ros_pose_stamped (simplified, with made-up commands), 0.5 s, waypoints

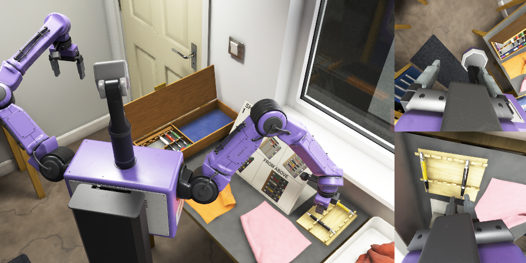R 235 -656 108, 17 -6 -98, -93 33 -17, 20. L 463 361 424, -1 0 -100, 0 -100 0, 94. Base. Camera -761 -372 1309, 74 13 -66, 18 -98 0
right_pose: {position: {x: 0.2353, y: -0.6565, z: 0.1079}, orientation: {x: -0.574, y: 0.814, z: -0.071, w: 0.052}}
right_gripper: {position: 0.0200}
left_pose: {position: {x: 0.4630, y: 0.3609, z: 0.4238}, orientation: {x: 1.000, y: -0.001, z: -0.004, w: 0.001}}
left_gripper: {position: 0.0940}
base: {forward: 0.0000, left: 0.0000, turn_left: 0.000}

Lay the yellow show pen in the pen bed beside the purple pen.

right_pose: {position: {x: 0.3122, y: -0.7501, z: 0.0605}, orientation: {x: -0.429, y: 0.876, z: -0.199, w: 0.097}}
left_pose: {position: {x: 0.4631, y: 0.3607, z: 0.4237}, orientation: {x: 1.000, y: -0.001, z: -0.004, w: 0.000}}
base: {forward: 0.0000, left: 0.0000, turn_left: 0.001}
